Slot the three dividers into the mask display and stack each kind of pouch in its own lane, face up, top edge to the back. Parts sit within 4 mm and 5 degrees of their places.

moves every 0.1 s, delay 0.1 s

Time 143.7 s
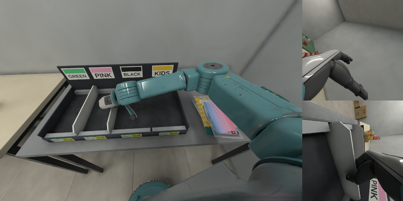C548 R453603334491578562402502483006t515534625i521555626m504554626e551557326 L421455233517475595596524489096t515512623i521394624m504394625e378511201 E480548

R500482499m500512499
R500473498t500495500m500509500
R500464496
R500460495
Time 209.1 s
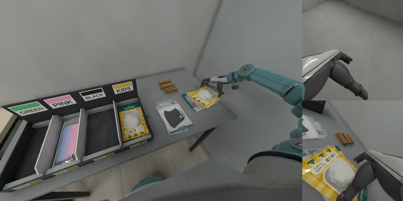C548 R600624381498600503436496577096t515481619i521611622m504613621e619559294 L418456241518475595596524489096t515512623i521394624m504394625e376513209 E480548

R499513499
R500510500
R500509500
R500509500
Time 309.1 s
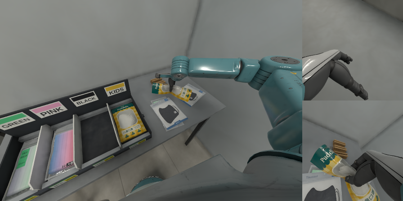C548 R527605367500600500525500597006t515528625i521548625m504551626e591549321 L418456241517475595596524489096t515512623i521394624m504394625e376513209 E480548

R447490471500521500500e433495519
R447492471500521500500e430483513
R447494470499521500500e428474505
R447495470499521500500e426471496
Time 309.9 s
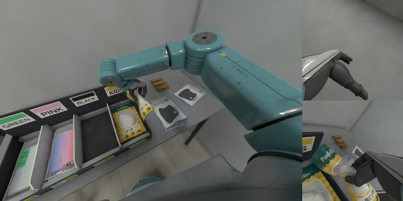C547 R481599341500600500577500564006t515528625i521548625m504551626e532536324 L418456241517475595596524489096t515512623i521394624m504394625e376513209 E480548

R467519481500512501500e464529482
R482528489500507501500e479532488
R492534496500503500500e490530492
R498534500e496526495
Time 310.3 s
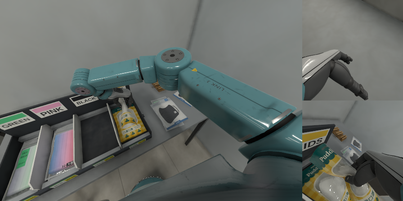C548 R467607332500600499588500548006t515528625i521548625m504551626e515546316 L418456241517475595596524489096t515512623i521394624m504394625e376513209 E480548

R500531500e499526496
R500525500
R500520500
R500514500
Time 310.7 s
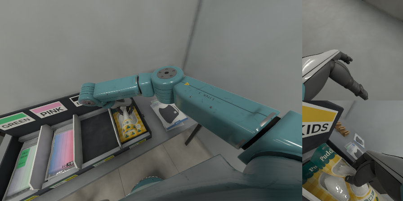C548 R466621332500600499588500548006t515528625i521548625m504551626e513558313 L418456241518475595596524489096t515512623i521394624m504394625e376513209 E480548

R500508500
R500503500
hold
hold
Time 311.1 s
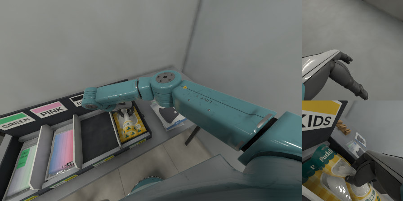C548 R466624332500600500588500548006t515528624i521548625m504551626e513559313 L418456241518475595596524489096t515512623i521394624m504394625e376513209 E480548

Re501504500
hold
hold
hold
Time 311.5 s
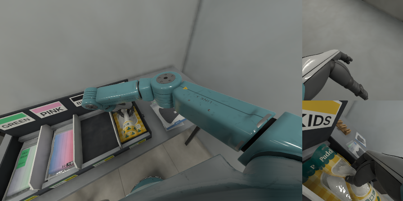C548 R466624332500600499588500548006t515528624i521548625m504551626e513560313 L418456241518475595596524489096t515512623i521394624m504394625e376513209 E480548

Rt500499500i500503501m500503500
Rt500487502i501522504m499521503
Rt500473501i501540503m500540502
Rt500472500i499539500m500540499
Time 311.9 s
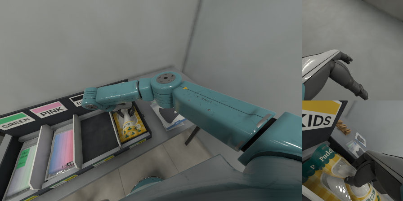C548 R466624332500600499588500548041t515515626i522570629m503572629e513560313 L418456241518475595596524489096t515512623i521394624m504394625e376513209 E480548

Rt501476497m501526496
Rt501484497i499514497m500512497
Rt500495499
Rt500502500
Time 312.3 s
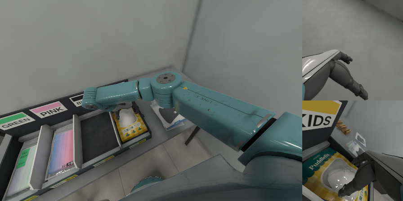C548 R466624332500600500588500548091t515491624i521596626m504597625e513560313 L418456241518475595596524489096t515512623i521394624m504394625e376513209 E480548

hold
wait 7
R500499500
R500496500
R500490500
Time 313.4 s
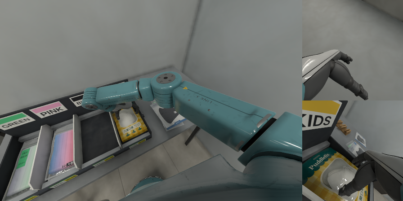C548 R466624332500600500588500548088t515495624i521598626m504598625e513559313 L418456241518475595596524489096t515512623i521394624m504394625e376513209 E480548

R500484500
R500476500
R500469500e502479505
R500470500e501476504
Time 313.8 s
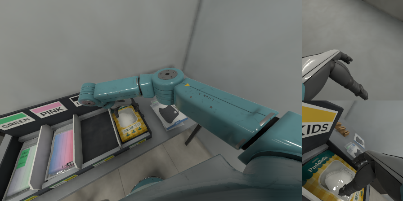C548 R466617332500600500588500548088t515495624i521598626m504598625e514556314 L418456241518475595596524489096t515512623i521394624m504394625e376513209 E480548

R500477500e500480502
R500487500e500487501
R500495500
hold
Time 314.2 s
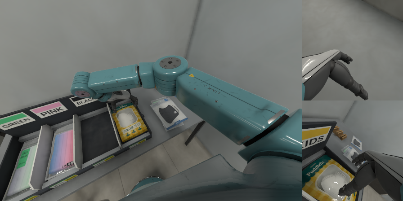C548 R466607332500600500588500548088t515495624i521598626m504598625e514548316 L418456241518475595596524489096t515512623i521394624m504394625e376513209 E480548

hold
R500500500
R500501500
R499506500
R499514500
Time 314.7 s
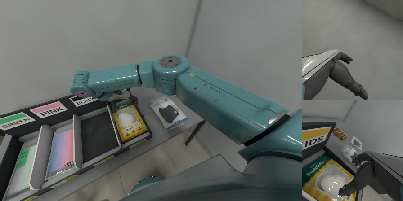C548 R466608332500600499588500548088t515495624i521598626m504598625e514548315 L418456241518475595596524489096t515512623i521394624m504394625e376513209 E480548

R498524500
R497531499501499500500
R497533499e496525493
R497532499e497529491
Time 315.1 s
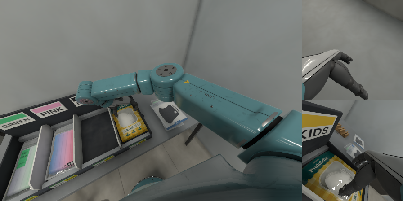C548 R465618332500600500588500548088t515495624i521598626m504598625e513553314 L418456241518475595596524489096t515512623i521394624m504394625e376513209 E480548

R498526500500499500500e498524492
R499520500
R500514500
R500508500
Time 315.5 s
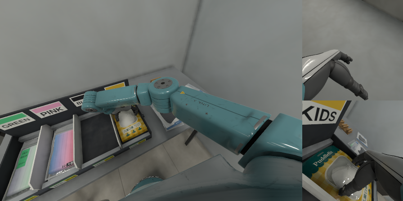C548 R465629332501600500587499549088t515495624i521598626m504598625e511564310 L418456241518475595596524489096t515512623i521394624m504394625e376513209 E480548

R500504500
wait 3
Rm501500500
hold
hold
R500501499500501501500t500498500i500502499m500502500
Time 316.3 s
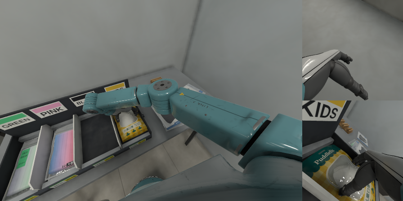C548 R465630332500600500587499549089t515495624i521599626m505599625e511564310 L418456241518475595596524489096t515512623i521394624m504394625e376513209 E480548

R501501498
R502500498500502500500m499502500
R502500499i500501500
R501501498500502500500
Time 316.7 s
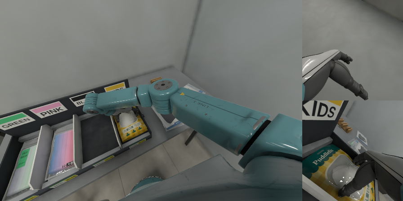C548 R465630331500600501588500547093t515493624i521601625m504601625e512565310 L418456241518475595596524489096t515512623i521394624m504394625e376513209 E480548

R501501498
R501500499
hold
R500497500i500499501
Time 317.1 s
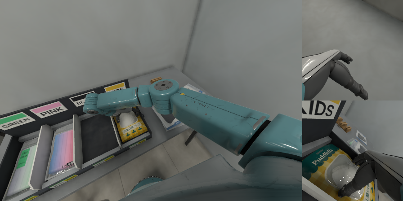C548 R466630331500600501589500546093t515493624i521601625m504601625e512565310 L418456241518475595596524489096t515512623i521394624m504394625e376513209 E480548

R500494500
R500486500
R500477500m500499500
R500467500e503479508
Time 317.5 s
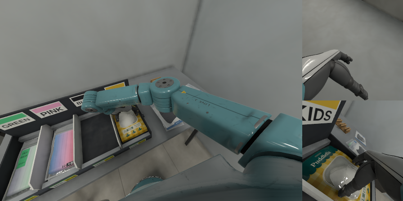C548 R466624331500600501589500546093t515493624i521600626m504601625e513562312 L418456241518475595596524489096t515512623i521394624m504394625e376513209 E480548

R500461500e502469508
R500466500e501470506
R500477500e500478503
R500489501499501500500
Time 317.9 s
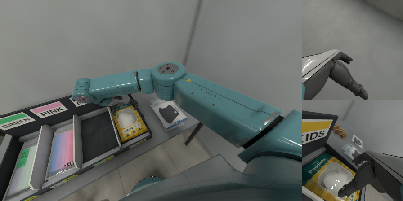C547 R466611331500600501589500546093t515493624i521600626m504600625e513553314 L418456241518475595596524489096t515512623i521394624m504394625e376513209 E480548

R500496501
hold
hold
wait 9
R507501504500496500500t500498500i500503499m500503500
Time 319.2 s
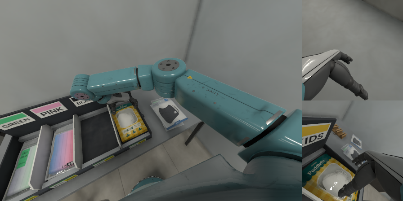C548 R466609331500600500589500545093t515493624i521600626m504600625e513550315 L418456241518475595596524489096t515512623i521394624m504394625e376513209 E480548

R517502509500492500500t500493498i500508497m500508499
R530504517500486500500t500487495i500513494m500513496e534489521
R541506524500480500500t500485492i500516491m500513493e547481524
R549507528500476499500t502483490i500517489m500514491e558482523
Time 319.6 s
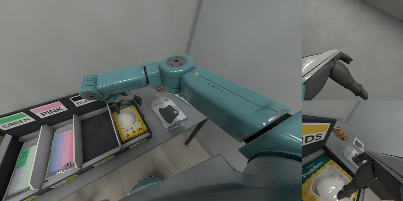C548 R475611336500600500581500559096t515483621i521610622m504610623e528545323 L418456241518475595596524488096t515512623i521394624m504394625e376513209 E480548

R553507529500475499500t499483487i500514489m500517487e565488519
R554507530500474500500t499488490i500511491e568490513
R554507530500474500500i500507494m500508493
R554508530500474500500t500498497
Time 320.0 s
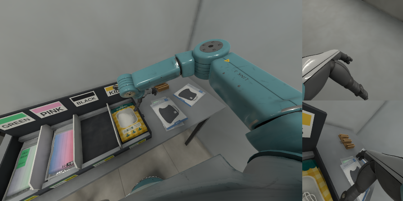C548 R495613348500600501557500582096t515465609i521626610m504627610e549542329 L418456241518475595596524488096t515512623i521394624m504394625e376513209 E480548

R554508530500474500500
R554508530500474500500
R554508530500475500500
R554508530501474500500e559500474
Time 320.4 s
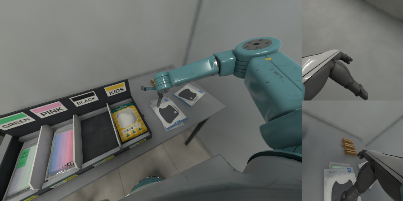C548 R518617361500600500520500598096t515464606i521630607m504630608e580541326 L418456241518475595596524488096t515512623i521394624m504394625e376513209 E480548

R554508531501474500500
R554508530500474500500
R552509529500475500500e531509477
R543507525500478500500e520508484
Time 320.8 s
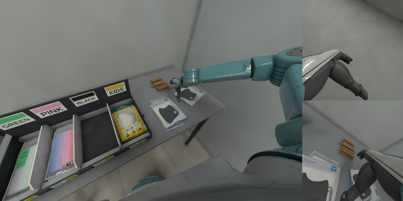C548 R541621374500600500482500598096t515464606i521630607m504630608e602541315 L418456241518475595596524488096t515512623i521394624m504394625e376513209 E480548

R535506520501482500500e509505493
R531506518501484500500e503502498
R530505518501485500500e501505499
R529505517501486500500e500514500
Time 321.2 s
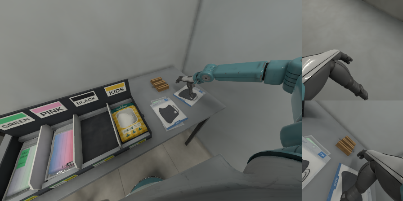C548 R558624384499600500455499589096t515464606i521630607m504630608e608543310 L418456241518475595596524489096t515512623i521394624m504394625e376513209 E480548

R528507516500486500500e498521501
R526506515500486500500e494521504
R521505512501488500500
R515503509501492500500
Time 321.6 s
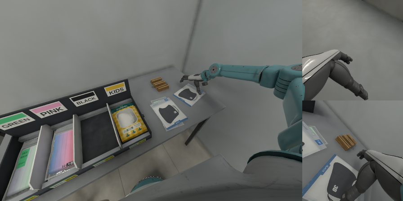C548 R571626392499600501436499577096t515464606i521630607m504630608e606553311 L418456241518476595596524489096t515512623i521394624m504394625e376513209 E480548

R507502504
hold
hold
hold
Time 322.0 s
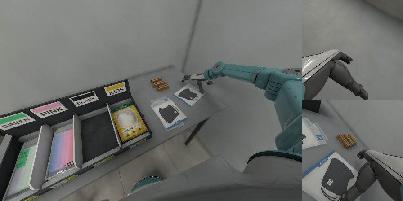C548 R574627394499600501432498574096t515464606i521630607m504630608e605554312 L418456241518475595596524489096t515512623i521394624m504394625e376513209 E480548

hold
R500500500500499500500i503497503m501498504
Ri505506496
Rm501498504
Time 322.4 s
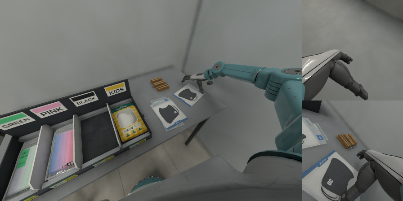C548 R574627394499600501432498573096t515464606i523629608m504629610e605554312 L418456241518475595596524489096t515512623i521394624m504394625e376513209 E480548

Ri502507494m500497503
Ri501504496m500497503
Ri500503498m500498503
hold
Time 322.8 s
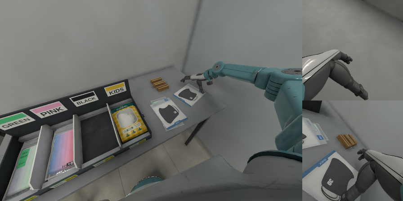C548 R574627394499600501432498573096t515464606i526638601m505626614e605554312 L418456241518475595596524489096t515512623i521394624m504394625e376513209 E480548

Ri500501499m500501501
Ri500502498m500502500
Rm500502500
Ri500501499m500502500
Ri500501500m500502500
Ri500501500m500502500
Ri500501499m500503500
R501500500i500502498
Rm500503499
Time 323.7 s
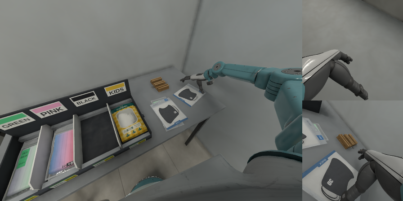C548 R574627394499600501432498573096t515464606i526642598m505632615e605554312 L418456241518475595596524489096t515512623i521394624m504394625e376513209 E480548

Rm500503499
Rm500503499
Rm500503499
Rm500503499
R500503500m500503499
R501509500m500503499
